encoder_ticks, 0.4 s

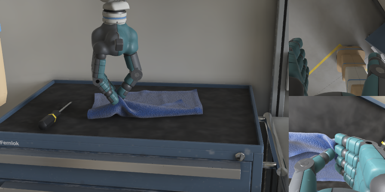R joints -20 78 107 75 -72 -53, 316 -553 78, 4 3 -100, 43 90 4, 0, tips 0 -17 180, 43 6 183, 14 6 183, -14 6 183, -43 5 183. L joints 49 13 56 15 -104 97, 653 241 98, 0 0 -100, 0 -100 0, 156, tips 0 97 180, 43 -93 183, 14 -93 183, -14 -93 183, -43 -93 183. Torso joints 728. Camera -586 -41 407, 79 -53 -32, -56 -82 -3
1822,2938,3266,2900,1228,1439,0,0,-17,180,43,6,183,14,6,183,-14,6,183,-43,5,183,2610,2195,2691,2218,861,3153,156,0,97,180,43,-93,183,14,-93,183,-14,-93,183,-43,-93,183,728

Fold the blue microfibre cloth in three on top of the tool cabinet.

1658,3120,3359,2838,1501,1640,0,0,12,165,43,-6,178,14,-6,178,-14,-6,178,-43,-6,178,2611,2195,2688,2217,863,3153,156,0,97,180,43,-93,183,14,-93,183,-14,-93,183,-43,-93,183,728
